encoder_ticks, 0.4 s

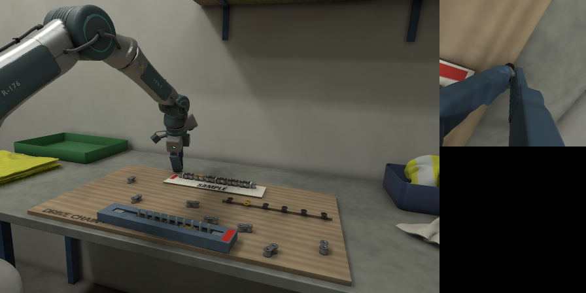R joints 18 49 72 12 40 59, 759 -201 28, 34 3 -94, 94 8 34, 5. Torso joints 64. Base. Camera -247 -481 345, 97 13 -22, 14 -99 5
2251,2607,2870,2180,2508,2724,5,64,0,0,2048

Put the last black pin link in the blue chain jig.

2251,2602,2868,2179,2515,2726,0,64,0,0,2048
